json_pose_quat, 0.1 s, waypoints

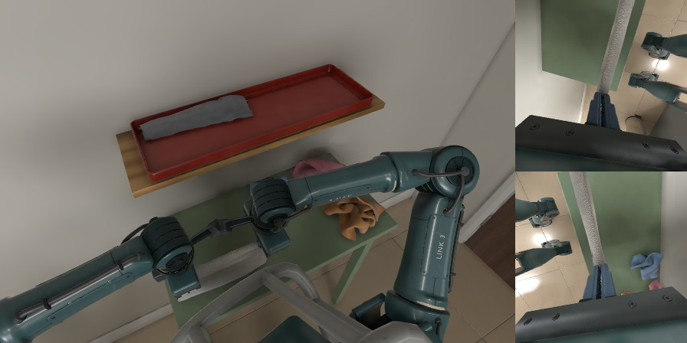R 353 -104 226, 21 0 -98, 98 1 21, 4. L 354 74 228, 20 0 -98, -98 0 -20, 4. Base. Camera 53 44 836, 60 -29 -75, -44 -90 -1
{"right": {"position": [0.353, -0.104, 0.226], "rotation": [0.073, 0.699, 0.708, 0.073], "gripper": 0.004}, "left": {"position": [0.354, 0.074, 0.228], "rotation": [0.071, -0.703, 0.704, -0.072], "gripper": 0.004}, "base": [0.000, 0.000, 0.000]}

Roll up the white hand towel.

{"right": {"position": [0.353, -0.105, 0.225], "rotation": [0.075, 0.699, 0.708, 0.073]}, "left": {"position": [0.354, 0.074, 0.227], "rotation": [0.072, -0.703, 0.704, -0.072], "gripper": 0.003}}
